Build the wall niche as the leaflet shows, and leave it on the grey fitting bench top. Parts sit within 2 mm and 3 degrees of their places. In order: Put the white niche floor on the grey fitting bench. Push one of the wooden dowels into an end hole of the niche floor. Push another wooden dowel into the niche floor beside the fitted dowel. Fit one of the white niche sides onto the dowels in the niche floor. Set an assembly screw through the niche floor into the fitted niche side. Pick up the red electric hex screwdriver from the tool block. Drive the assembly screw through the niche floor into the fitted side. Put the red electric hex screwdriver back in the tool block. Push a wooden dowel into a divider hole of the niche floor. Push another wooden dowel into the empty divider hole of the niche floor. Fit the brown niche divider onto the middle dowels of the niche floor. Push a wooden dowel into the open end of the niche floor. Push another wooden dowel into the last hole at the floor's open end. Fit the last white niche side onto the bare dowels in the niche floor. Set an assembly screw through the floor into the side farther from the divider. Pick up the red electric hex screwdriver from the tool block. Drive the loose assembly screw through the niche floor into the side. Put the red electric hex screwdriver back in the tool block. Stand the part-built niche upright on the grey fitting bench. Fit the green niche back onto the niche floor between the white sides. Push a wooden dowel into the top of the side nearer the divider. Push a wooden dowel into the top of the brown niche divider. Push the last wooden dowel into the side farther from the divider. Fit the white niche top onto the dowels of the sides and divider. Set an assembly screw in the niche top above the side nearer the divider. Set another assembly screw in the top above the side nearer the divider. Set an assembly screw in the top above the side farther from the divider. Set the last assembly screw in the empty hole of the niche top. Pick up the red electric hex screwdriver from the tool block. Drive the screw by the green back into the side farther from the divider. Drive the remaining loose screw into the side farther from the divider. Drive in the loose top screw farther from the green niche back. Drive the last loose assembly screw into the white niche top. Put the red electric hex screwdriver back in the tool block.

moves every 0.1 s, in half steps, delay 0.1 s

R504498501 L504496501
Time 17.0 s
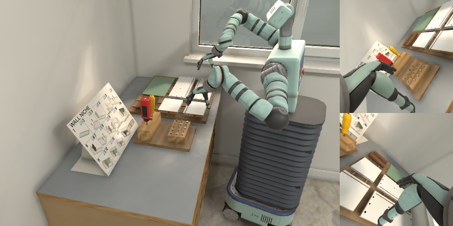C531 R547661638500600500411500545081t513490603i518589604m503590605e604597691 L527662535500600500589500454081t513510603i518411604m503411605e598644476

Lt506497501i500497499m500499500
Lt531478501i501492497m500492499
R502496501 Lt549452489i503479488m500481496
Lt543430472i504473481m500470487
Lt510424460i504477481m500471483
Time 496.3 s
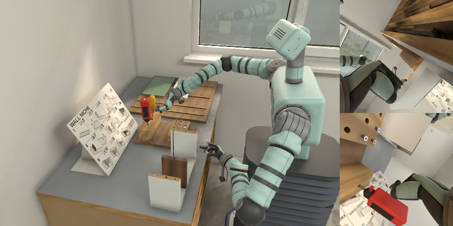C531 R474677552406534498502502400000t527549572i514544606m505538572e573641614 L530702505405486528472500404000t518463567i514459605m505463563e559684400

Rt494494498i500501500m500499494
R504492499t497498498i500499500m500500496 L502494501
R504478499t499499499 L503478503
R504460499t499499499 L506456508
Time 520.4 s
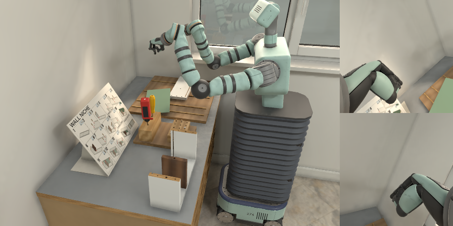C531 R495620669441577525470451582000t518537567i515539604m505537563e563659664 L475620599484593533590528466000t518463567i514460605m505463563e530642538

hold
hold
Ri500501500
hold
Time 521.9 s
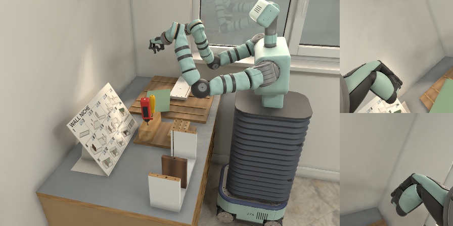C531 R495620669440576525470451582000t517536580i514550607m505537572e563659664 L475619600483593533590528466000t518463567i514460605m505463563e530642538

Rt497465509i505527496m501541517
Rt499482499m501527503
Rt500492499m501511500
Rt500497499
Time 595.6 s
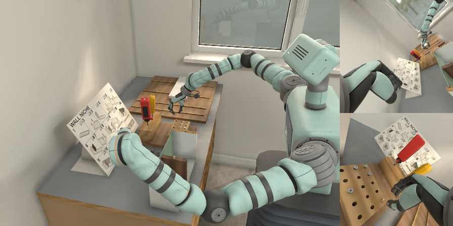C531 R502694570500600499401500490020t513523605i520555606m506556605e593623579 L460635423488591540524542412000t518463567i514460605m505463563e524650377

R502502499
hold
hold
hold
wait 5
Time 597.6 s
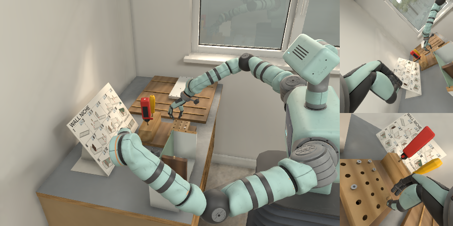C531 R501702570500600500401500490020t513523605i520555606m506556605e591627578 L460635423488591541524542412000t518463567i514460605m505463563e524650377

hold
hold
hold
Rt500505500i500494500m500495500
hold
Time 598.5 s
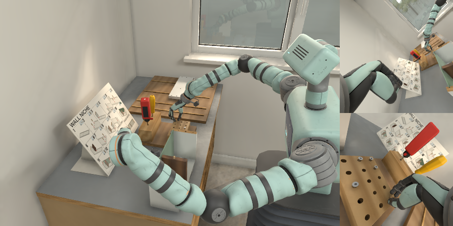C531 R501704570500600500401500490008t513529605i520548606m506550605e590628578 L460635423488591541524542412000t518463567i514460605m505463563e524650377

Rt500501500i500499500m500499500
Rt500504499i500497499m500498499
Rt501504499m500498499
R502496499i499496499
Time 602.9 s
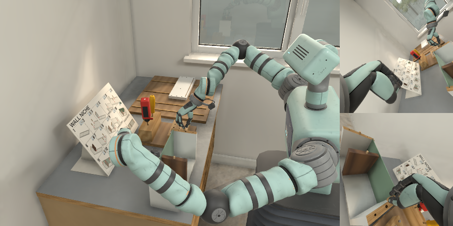C531 R510671505500600500402500481002t513531604i520544605m505547605e578606565 L460635422488591541524542413000t518463567i514460605m505463563e525650377

hold
Rt500502500i500499500m500499500
R505500505498500499500t500501500
R508504510496500499500
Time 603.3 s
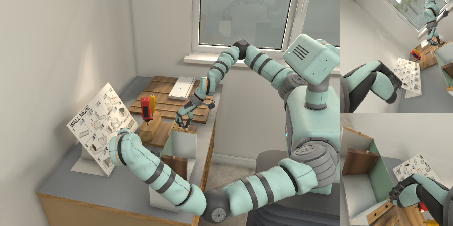C531 R510671505500600500402500481001t513532604i520544605m506547605e578606565 L460635422488591541524542413000t518463567i514460605m505463563e525650377

R510504515496500501500i500501500
R509504515496500501500t500501500
R508504510
R504504507498498499500
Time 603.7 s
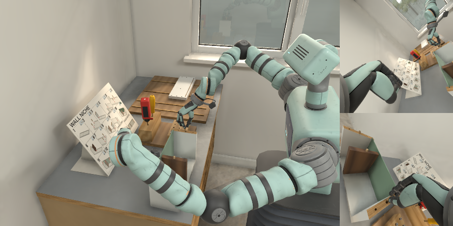C531 R511673508500600497402499481002t513532605i520544605m506547605e581607568 L460635423488591541524542413000t518463567i514460605m505463563e525650377

R501504504
R499504502
R502504501m500499500
R502506499
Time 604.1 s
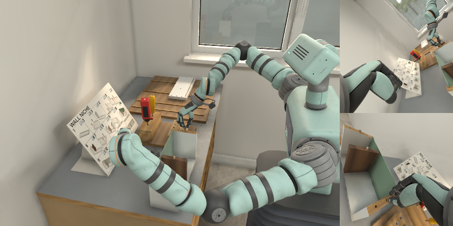C531 R511675509500600496402499480002t513531605i520545605m506547605e581608569 L460635422488591541524542413000t518463567i514460605m505463563e525650377

Rt500501500
hold
R502498501
Rt500501499
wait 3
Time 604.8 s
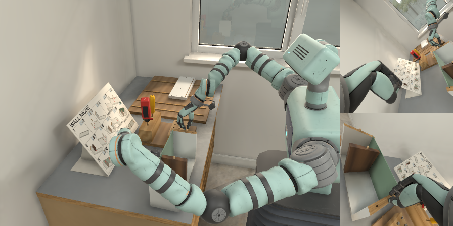C531 R511676509500600496402499480003t513531605i520545605m506547605e581609569 L460635422488591541524542413000t518463567i514460605m505463563e525650377

Rt500501500
Rt500499500i500501500m500501500
Ri500502500m500502500
Rt500498500i500503500m500503500
Rt500497500i500503500m500503500
Rt500494500i500507500m500506500
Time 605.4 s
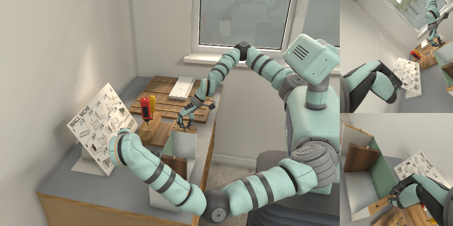C531 R511676509500600496402499480005t513529605i520546605m506548605e581609569 L460635422488591541524542413000t518463567i514460605m505463563e525650377

Rt500494500i500508500m500506500
Rt500496500
hold
hold
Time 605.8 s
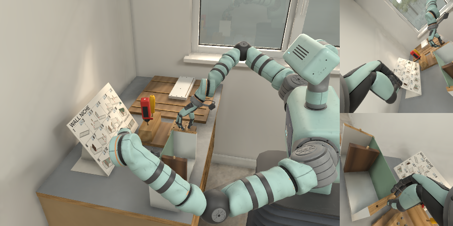C531 R511676509500600496402499480018t513524605i520554605m506555605e581609569 L460635422488591541524542413000t518463567i514460605m505463563e525650377

hold
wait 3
R502488499502500501500
R502480499504500501500
R504480499504500501500
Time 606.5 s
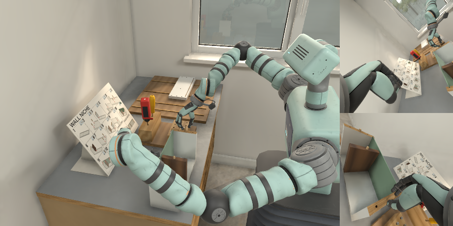C531 R511674509500600497402499480019t513523605i520555605m506555605e581608569 L460635423488591541524542413000t518463567i514460605m505463563e525650377

R502482501504500499500e496484491
R492486498
R483492495502500501500
R482500497
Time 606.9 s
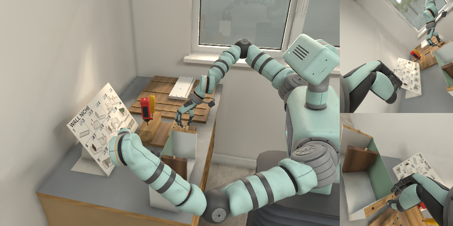C531 R509671509500600500402500480019t513523605i520555605m506555605e581605567 L460635422488591541524542413000t518463567i514460605m505463563e524650377

R488504499
R496508499
R500510500
R502510501
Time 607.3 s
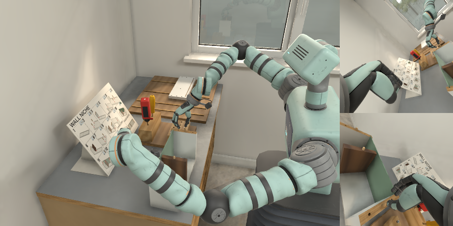C531 R507673508500600500402500480020t513523605i520555605m506555605e578606566 L460635422488591541524542413000t518463567i514460605m505463563e524650377

R502512501
R501516502
R501518502
R501520502
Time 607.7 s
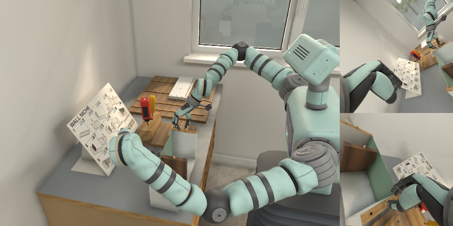C531 R507675508500600500402500480020t512523604i520555605m506555605e578608566 L460635422488591541524542413000t518463567i514460605m505463563e524650377

R501520502
R499520502t501500500
R499522502
hold
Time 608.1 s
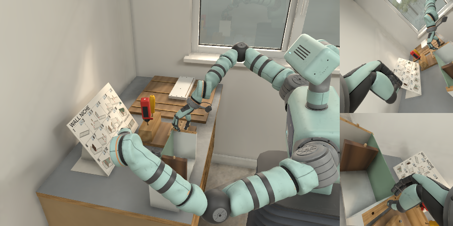C531 R507677508500600500402500480020t512523604i520555605m506555605e577609566 L461635422488591541524542413000t518463567i514460605m505463563e524650377

hold
Rt502500501
hold
R501514502
R501498502t502500502
R499478502
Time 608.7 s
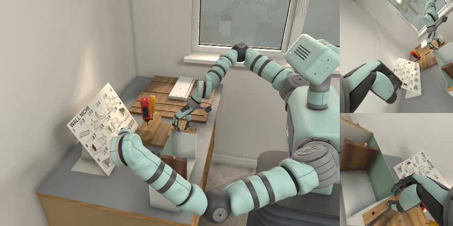C531 R507677508501600500402501480019t512523604i520555605m506555605e577609566 L461635422488591541524542413000t518463567i514460605m505463563e524650377

R500466500
R506464500t500501500
R506476500t499500499
Rt499500499
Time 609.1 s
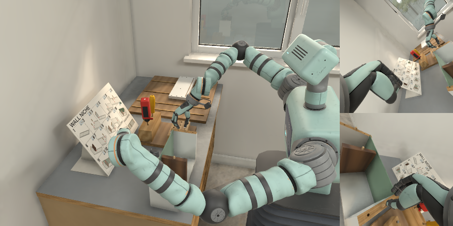C531 R506672509500600500402500480020t514523606i520555605m506555605e578606566 L460635423488591541524542413000t518463567i514460605m505463563e524650377

R502498501
hold
R502498501
hold
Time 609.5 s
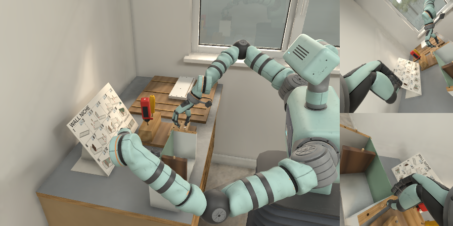C531 R507671508500600500402500480020t513523605i520555605m506555605e579606566 L460635422488591541524542413000t518463567i514460605m505463563e524650377

Rt503502500i500504501m500501500
Rt523512497i502521500m500510503
Rt539528487i502540495m500538502
Rt539542474i502555479m499554494
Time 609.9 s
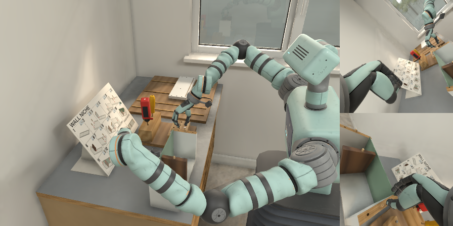C531 R507671508500600500402500480021t519525605i520561606m506558606e579606566 L460635422488591541524542413000t518463567i514460605m505463563e524650377

Rt518549464i501543478m498558480
Rt498541467i500523484m498536481
Rt492524480i500508493
Rt495508494i498499501m499503497
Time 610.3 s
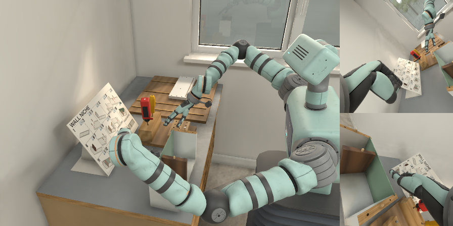C531 R507671508500600500402500480030t557576571i523615587m504621594e579606566 L460635422488591541524542413000t518463567i514460605m505463563e524650377

Rt499494505i494481514m499481511
Rt494482511i491454523m499440512
Rt484471510i494433517m501418484
Rt474464501i498441505m502436464
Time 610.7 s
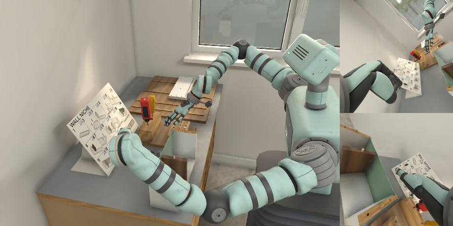C531 R507671508500600500402500480009t550578570i517599599m503601603e579606566 L460635422488591541524542413000t518463567i514460605m505463563e524650377

Rt474469494i501465498m502470461
Rt483479495i501486497m501493479
Rt491490497
Rt497497498
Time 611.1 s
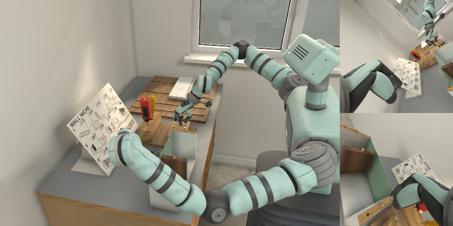C531 R507671508500600500402500480000t523541570i514544606m505537565e579606566 L460635422488591541524542413000t518463567i514460605m505463563e524650377

R502496507499504502500t499499499m500500499 L505500505500496500500
R501494519499512504500t499499499 L507506514501490498500
R502494533497518505500t499499499 L509512527502484494500
R500492546495524505500 L511516538500478494500
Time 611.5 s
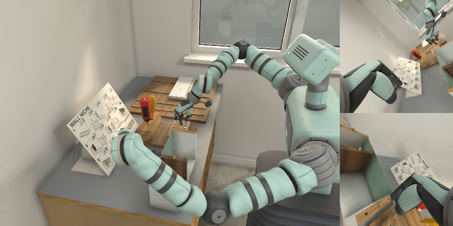C531 R507671510499600500401499484000t519538569i515541605m505537563e580606567 L461636424488591540527542414000t518463567i514460605m505463563e525652377

R500490554496530507500t499500499 L513518545500472492500
R500488556496534509500 L516520548502470492500
R498490555496534509500e520496511 L516524548502470492500
R496494555496532509500 L514524549502470492500
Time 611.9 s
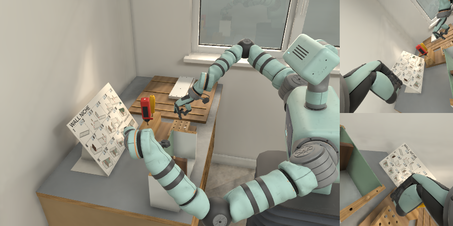C531 R506669522493600496400493506000t518537568i515541605m505537563e585606571 L463641433485591538547540421000t518463567i514460605m505463563e527660378

R493502556496532509500 L512524549502470492500e507528527
R492512554496534507500 L514522549503470490500e506526531
R488520553496534507500 L514522549503468490500e506522531
R482528551496534509500 L514524549500468492500
